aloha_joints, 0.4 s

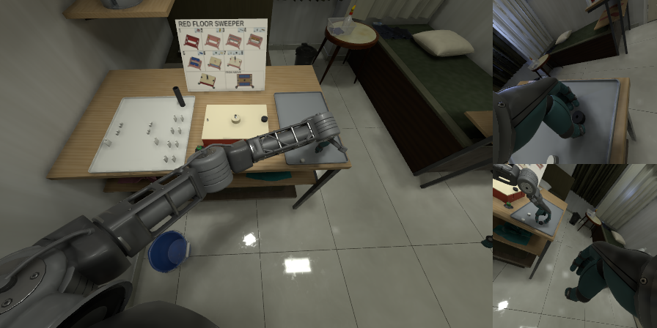R joints 64 97 -50 120 96 -64 8, 451 -409 1076, 0 0 -100, 95 30 0, 36, tips 15 21 124, 24 72 126, 6 72 125, -10 41 66. L joints 67 -2 -61 47 34 -61 32, 718 -51 869, 0 -1 -100, -97 24 -1, 40, tips 15 -19 125, 24 -75 126, 7 -75 126, -10 -40 66. Torso joints 298. Base. Head 29 61. Camera 217 32 1444, 42 23 -88, 49 -87 0
[1.164, -0.039, -1.065, 0.827, 0.599, -1.069, 0.564, 0.42, 0.015, -0.019, 0.125, 0.024, -0.075, 0.126, 0.007, -0.075, 0.126, -0.010, -0.040, 0.066, 1.124, 1.701, -0.867, 2.101, 1.668, -1.123, 0.144, 0.37, 0.015, 0.021, 0.124, 0.024, 0.072, 0.126, 0.006, 0.072, 0.125, -0.010, 0.041, 0.066, 0.298, 0.000, 0.000, 0.000, 0.509, 1.071]

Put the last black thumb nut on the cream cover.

[1.177, -0.032, -1.113, 0.817, 0.635, -1.044, 0.582, 0.42, 0.015, -0.019, 0.125, 0.024, -0.075, 0.126, 0.007, -0.075, 0.126, -0.010, -0.040, 0.066, 1.124, 1.701, -0.866, 2.100, 1.669, -1.125, 0.144, 0.38, 0.015, 0.021, 0.124, 0.024, 0.072, 0.126, 0.006, 0.073, 0.125, -0.010, 0.040, 0.065, 0.298, 0.000, 0.000, 0.000, 0.509, 1.071]
